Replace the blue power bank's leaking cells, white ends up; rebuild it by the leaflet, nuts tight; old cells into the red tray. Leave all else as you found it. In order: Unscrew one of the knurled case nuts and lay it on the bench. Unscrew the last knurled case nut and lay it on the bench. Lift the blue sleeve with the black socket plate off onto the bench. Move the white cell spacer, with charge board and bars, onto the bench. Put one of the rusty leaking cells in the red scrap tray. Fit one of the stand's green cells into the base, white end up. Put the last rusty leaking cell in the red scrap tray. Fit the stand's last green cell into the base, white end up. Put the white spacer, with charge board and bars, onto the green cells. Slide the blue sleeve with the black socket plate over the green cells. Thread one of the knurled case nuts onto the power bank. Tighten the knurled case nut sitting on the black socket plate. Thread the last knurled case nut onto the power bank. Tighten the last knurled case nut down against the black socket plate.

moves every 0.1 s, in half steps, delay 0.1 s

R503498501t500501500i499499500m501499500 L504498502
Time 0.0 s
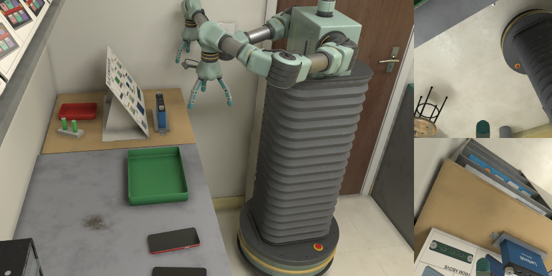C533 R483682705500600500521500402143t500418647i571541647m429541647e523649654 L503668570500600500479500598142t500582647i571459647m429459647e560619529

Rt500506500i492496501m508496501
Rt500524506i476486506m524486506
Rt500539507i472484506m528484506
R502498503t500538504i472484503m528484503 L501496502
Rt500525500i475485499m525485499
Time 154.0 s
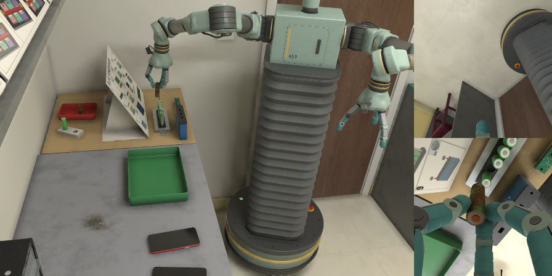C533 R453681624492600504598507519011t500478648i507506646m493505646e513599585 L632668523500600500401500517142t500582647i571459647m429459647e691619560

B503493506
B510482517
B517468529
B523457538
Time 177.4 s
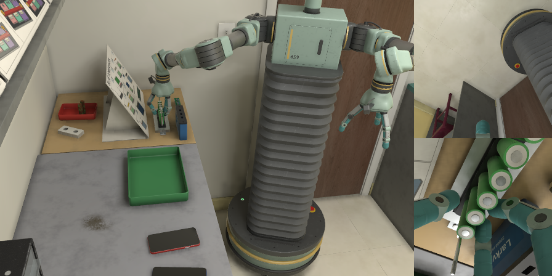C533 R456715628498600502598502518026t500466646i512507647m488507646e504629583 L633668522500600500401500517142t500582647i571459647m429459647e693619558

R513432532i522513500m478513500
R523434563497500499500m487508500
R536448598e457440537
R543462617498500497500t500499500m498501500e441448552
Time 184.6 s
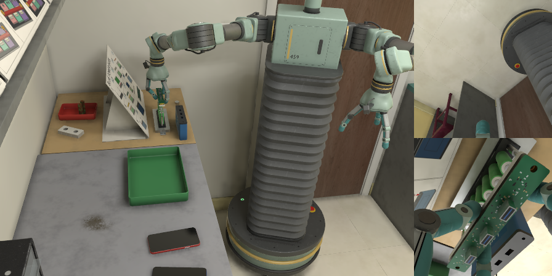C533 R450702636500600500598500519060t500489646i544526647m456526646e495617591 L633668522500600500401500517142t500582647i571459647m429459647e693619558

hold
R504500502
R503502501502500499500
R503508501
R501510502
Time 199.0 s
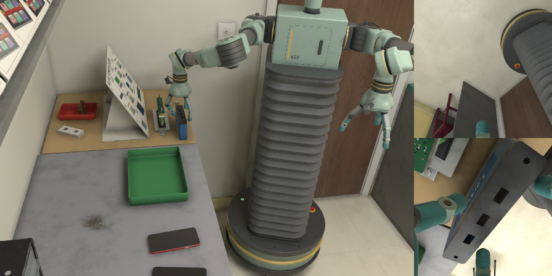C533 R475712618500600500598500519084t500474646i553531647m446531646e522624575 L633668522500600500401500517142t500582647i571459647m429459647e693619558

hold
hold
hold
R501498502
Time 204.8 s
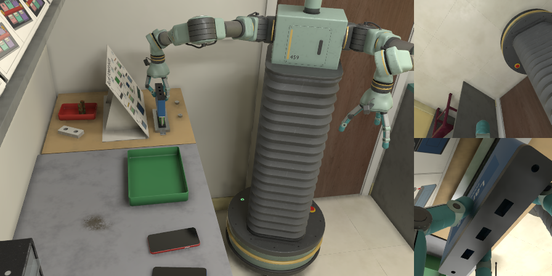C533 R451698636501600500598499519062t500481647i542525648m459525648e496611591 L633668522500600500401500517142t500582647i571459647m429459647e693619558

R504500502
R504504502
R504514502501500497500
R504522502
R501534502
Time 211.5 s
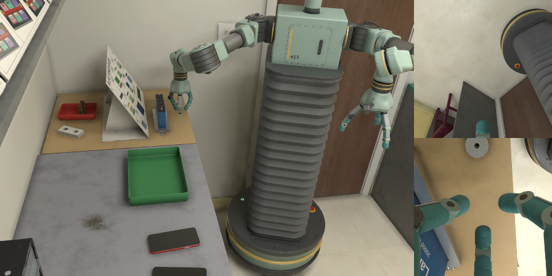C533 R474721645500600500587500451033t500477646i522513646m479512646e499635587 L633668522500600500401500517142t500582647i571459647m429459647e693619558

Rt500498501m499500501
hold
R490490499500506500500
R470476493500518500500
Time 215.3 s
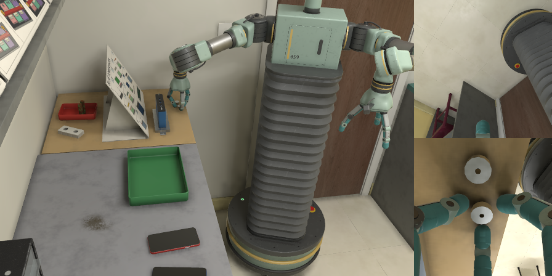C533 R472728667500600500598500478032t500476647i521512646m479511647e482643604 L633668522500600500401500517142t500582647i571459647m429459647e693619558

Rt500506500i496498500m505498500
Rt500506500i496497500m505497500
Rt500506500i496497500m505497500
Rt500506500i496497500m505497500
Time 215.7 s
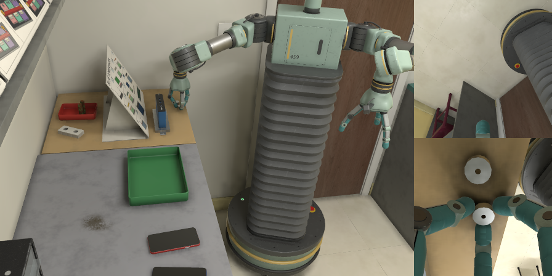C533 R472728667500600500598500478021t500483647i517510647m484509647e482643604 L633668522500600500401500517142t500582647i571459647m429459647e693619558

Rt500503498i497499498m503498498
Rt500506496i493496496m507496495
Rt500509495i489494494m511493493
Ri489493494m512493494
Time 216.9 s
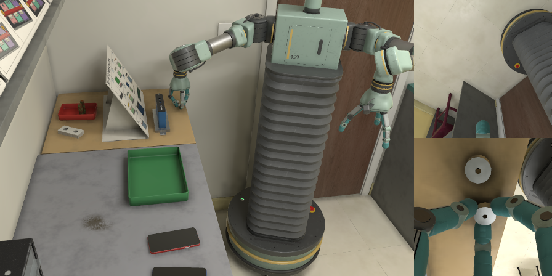C533 R472727667500600500598500478016t500485647i515509646m487508646e482642604 L633668522500600500401500517142t500582647i571459647m429459647e693619558

R500424493500480500500
R497406483500470500500
R490398466500460500500m510495495
R484400449500456500500
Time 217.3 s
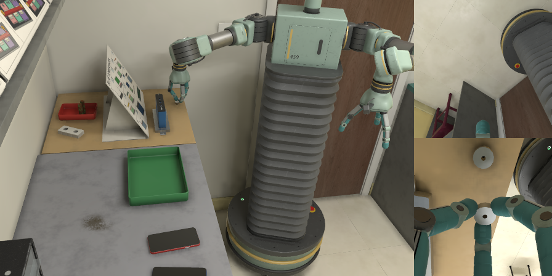C533 R472717666500600500599500487016t500485647i515509646m487508646e482633602 L633668522500600500401500517142t500582647i571459647m429459647e693619558

R475414423500454500500
R470428403500454500500
R463442389500456500500
R461448383500456500500
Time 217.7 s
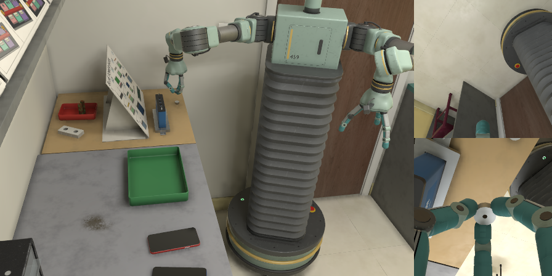C533 R468702654500600500599500512016t500485647i515509646m487508646e491620593 L633668522500600500401500517142t500582647i571459647m429459647e693619558

R460450381500456500500
R462452380500456500500
R464462390500454500500
R470476403499454498500m511496495
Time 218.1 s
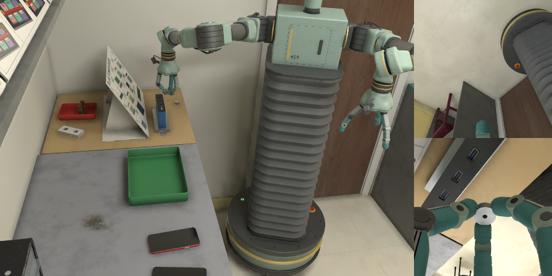C533 R461694635500600501593500537016t500485647i515509646m487508646e504614585 L633668522500600500401500517142t500582647i571459647m429459647e693619558

R477498427497454499500
R483514447497456499500e514504491
R490526469498462501500e507512493
R495528484500470500500e502512496
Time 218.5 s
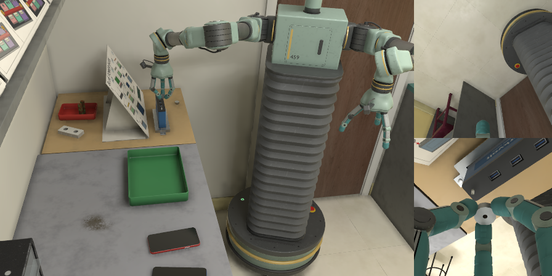C533 R456693621500600500581500559016t500485646i515508646m487508646e510612582 L633668522500600500401500517142t500582647i571459647m429459647e693619558

R500520496500482500500
R501510502500490500500
hold
hold
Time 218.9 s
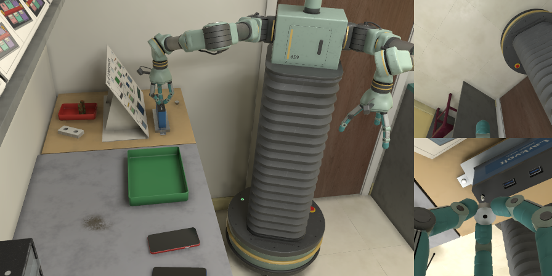C533 R456697618500600501572499570016t500485646i515508646m487508646e509613582 L633668522500600500401500517142t500582647i571459647m429459647e693619558

hold
R500506500499500503500
R501514497
R502520499
R502522499
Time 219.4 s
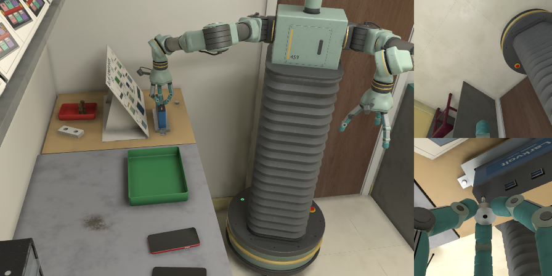C533 R455698618500600500571500570016t500485646i515508646m487508646e510614582 L633668522500600500401500517142t500582647i571459647m429459647e693619558

R501518502499500503500
R501514502
R502508503
hold
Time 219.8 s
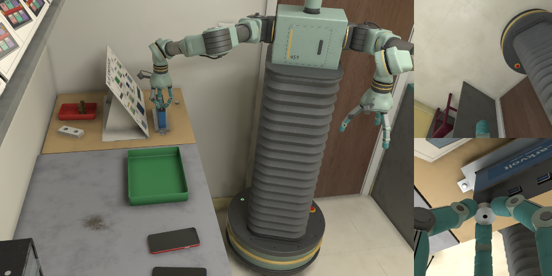C533 R455701618499600500571501570016t500485646i515508646m487508646e510617581 L633668522500600500401500517142t500582647i571459647m429459647e693619558

hold
hold
R501500502i488494494m510495495
R501502502
R501504502
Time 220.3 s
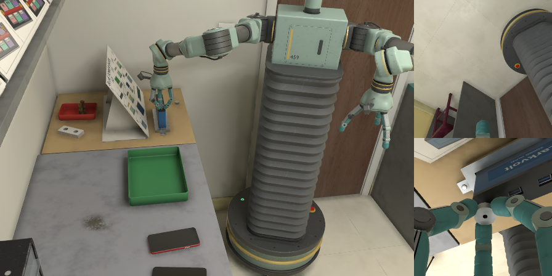C533 R455702618498600500571501570016t500486646i515509646m487508646e510618581 L633668522500600500401500517142t500582647i571459647m429459647e693619558

R502504503500508500500
R502502503500546500500
R501500502498592501500
R499498503498626501500
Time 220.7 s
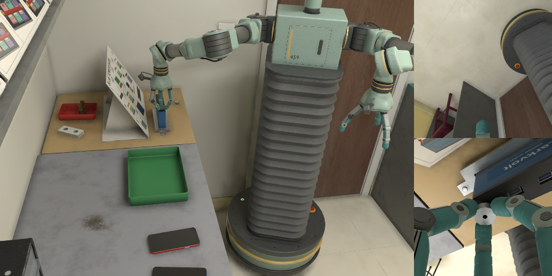C533 R455703618498600500580501560016t500485646i515509646m487508646e510619581 L633668522500600500401500517142t500582647i571459647m429459647e693619558

R499498503497642502500
R500498504497646502500
R500498504496648500500
R502498503496648500500
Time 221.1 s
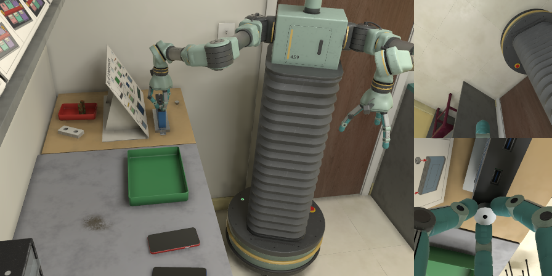C533 R455703618498600500599502486016t500485647i515508646m487508646e512628579 L633668522500600500401500517142t500582647i571459647m429459647e693619558

R502498503497648499500
R502498503497648499500e511552498
R502498503497648499500
R502498503496650500500
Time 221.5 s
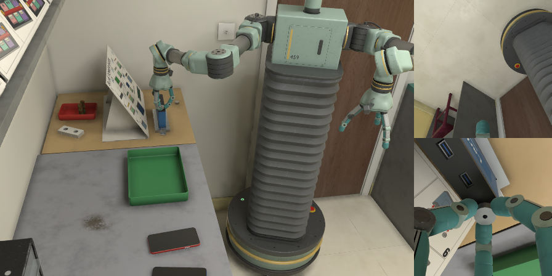C533 R455703619498600501556501417016t500485647i515508646m487508646e513637579 L633668522500600500401500517142t500582647i571459647m429459647e693619558

R504498502497650502500
R504498502497648502500t501508496i487495494m509495496
R504498502496648500500
R503498501496648500500
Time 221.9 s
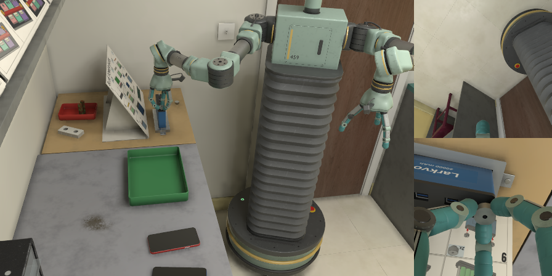C533 R455703619498600501476500403016t500485647i515509646m487508647e514645579 L633668522500600500401500517142t500582647i571459647m429459647e693619558

R503498501496648500500e505550511
R503498501497648499500
R503498501497648499500
R501498502496648500500
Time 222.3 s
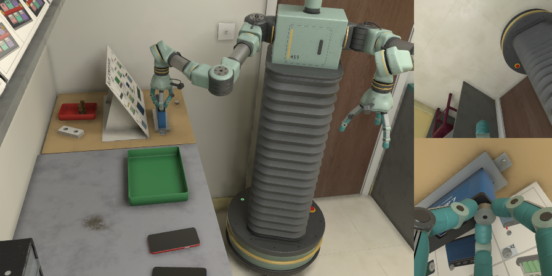C533 R456703619498600500412499453016t500486646i514509646m486508647e515654581 L633668522500600500401500517142t500582647i571459647m429459647e693619558

R501498502497648502500
R501496502497648502500
R501498502497650499500e501542516
R501498502496650500500e500532514
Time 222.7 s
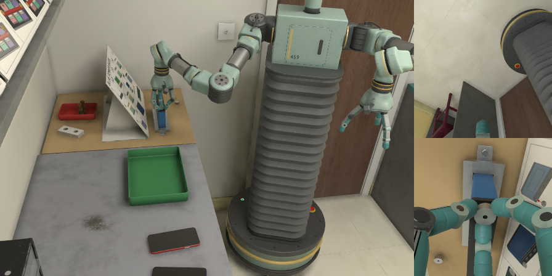C533 R456703618498600501406498535016t500486646i515509646m486508647e515663584 L633668522500600500401500517142t500582647i571459647m429459647e693619558

R501498502496648500500
R501496502497648502500
R501498502498640501500
R501498502498602501500
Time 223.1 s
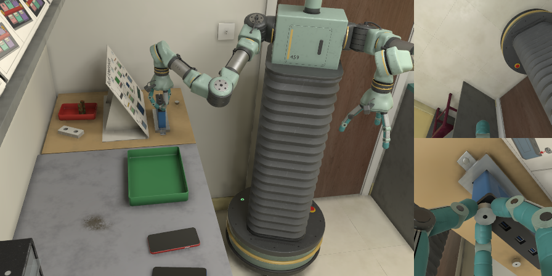C533 R456703618498600500463499593016t500486646i515509646m486508647e514668587 L633668522500600500401500517142t500582647i571459647m429459647e693619558

hold
hold
hold
R502496503500502500500
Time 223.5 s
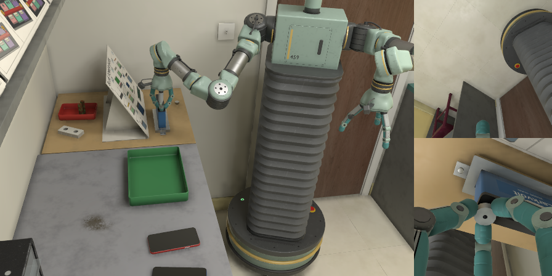C533 R456703618498600501497499600016t500486646i515509646m486508647e514672589 L633668522500600500401500517142t500582647i571459647m429459647e693619558

hold
hold
R500496504500488500500t500504498i494497497m505498497
R500494507500470500500t500501500i499500500m501500500
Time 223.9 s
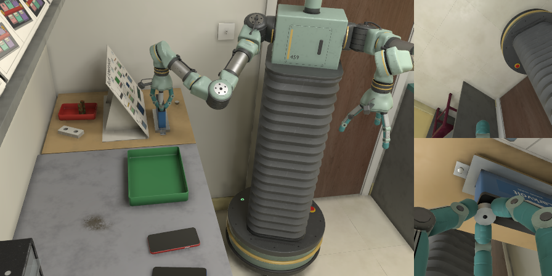C533 R456703618498600501497499600016t500486646i515509646m486508647e514672589 L633668522500600500401500517142t500582647i571459647m429459647e693619558

R500494507500434500500t500499500i501501500m499501500
R499496506502402499500t500497500i503501500m498502500
R500496504502376499500t500497500i504502500m497503500e506458475
R501498502502366499500t500495499i505502500m496503500
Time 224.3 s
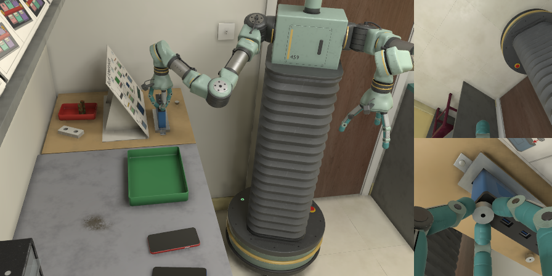C533 R455703619498600500460499592021t500482647i516510646m484509647e514670588 L633668522500600500401500517142t500582647i571459647m429459647e693619558

R501498502503364501500t500495499i502501500
R501498502503362501500
R501496502503362501500t500499500
R503496501503362501500
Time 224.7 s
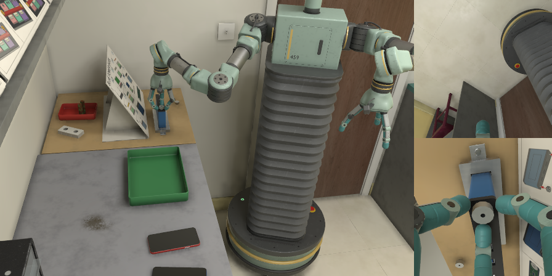C533 R455703619498600500407498538030t500477646i519512647m481512647e514662584 L633668522500600500401500517142t500582647i571459647m429459647e693619558

R501496502503362501500
R501496502503362501500e504450483
R501496502504362500500
R501496502504362500500
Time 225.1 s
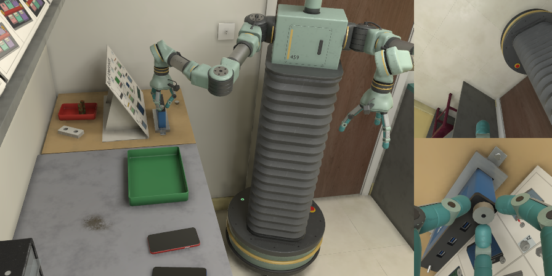C533 R455703619498600500408498461030t500478646i519512646m480512647e514654581 L633668522500600500401500517142t500582647i571459647m429459647e693619558

R501498502504362500500
R501498502502362499500
R501498502502364499500e497448492
R502496503502364499500
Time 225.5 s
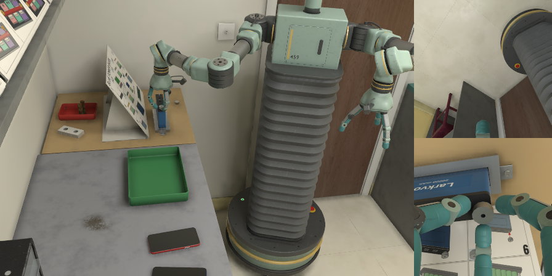C533 R455703618498600500462499407030t500478646i519512646m480512647e514646579 L633668522500600500401500517142t500582647i571459647m429459647e693619558

R501496502503362501500
R501496502503362501500
R503498501503362501500
R503496501503362501500
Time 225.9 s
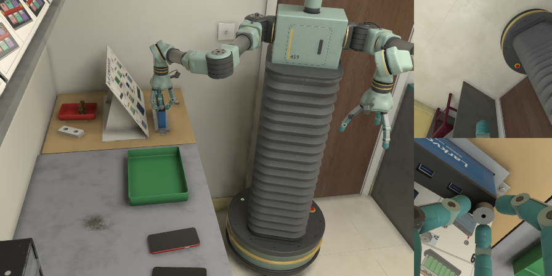C533 R455703618498600500538501407030t500478646i519512646m480512647e513637579 L633668522500600500401500517142t500582647i571459647m429459647e693619558

R502496503503362501500
R502496503503362501500e495450503
R502498503503362501500
R501498502503362501500
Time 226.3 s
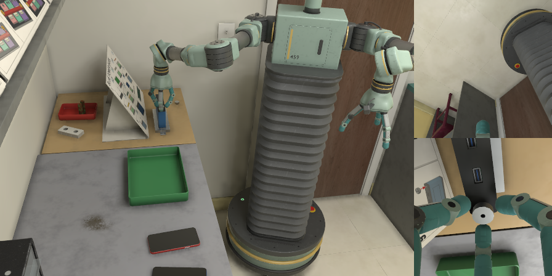C533 R455703618498600500592502461030t500478646i519512646m480512647e512629579 L633668522500600500401500517142t500582647i571459647m429459647e693619558

R501496502504362500500
R501496502503362501500
R501496502503362501500
R502498503503362501500
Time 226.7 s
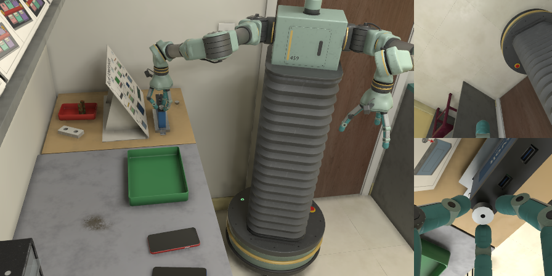C533 R455703618498600500593502538030t500478646i519512646m480512647e510621581 L633668522500600500401500517142t500582647i571459647m429459647e693620558

R502498503503362501500
R501498502503370501500
R501496502502406499500
R501496502502448499500
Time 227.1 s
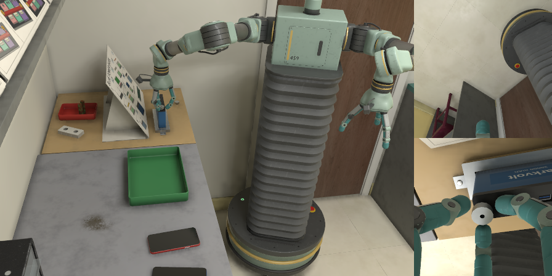C533 R455703619498600500541501591030t500478646i519512646m480512647e508613583 L633668522500600500401500517142t500582647i571459647m429459647e693620558

hold
hold
hold
hold
Rt500504500i496497500m505497499
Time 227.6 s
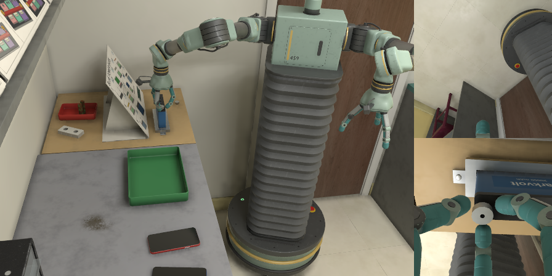C533 R455703619498600501528500596030t500478646i519512646m480512647e507611584 L633668522500600500401500517142t500582647i571459647m429459647e693620558

hold
R503498501t500504500i496497500
Rt500504500i496497500m504497500
Rt500504500i496498500m504498500
Rt500504500i499500500m499500500
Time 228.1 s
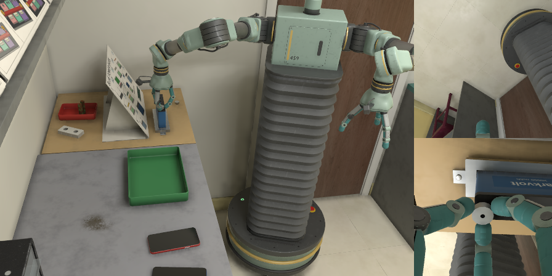C533 R455703618498600501528500596019t500483646i515509647m485509647e507611584 L633668522500600500401500517142t500582647i571459647m429459647e693620558

Rt500502499i495498498m503498498
Rt500505497i491495495m508495495
Rt500507496i488492493m512493494
hold
Ri489494494m510494495
hold
R501496502498508501500
R501498502498524501500
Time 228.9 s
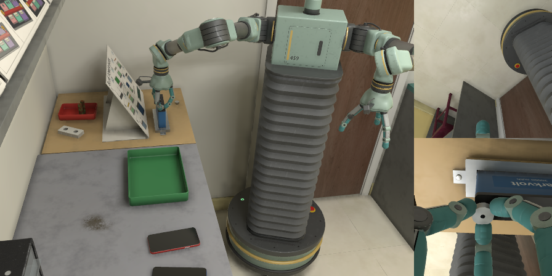C533 R455703618498600501528500596017t500484646i514508646m486508646e507611584 L633668522500600500401500517142t500582647i571459647m429459647e693620558

R502498503498554501500
R504498502498588501500
R503498501498616501500
R503498501497632499500
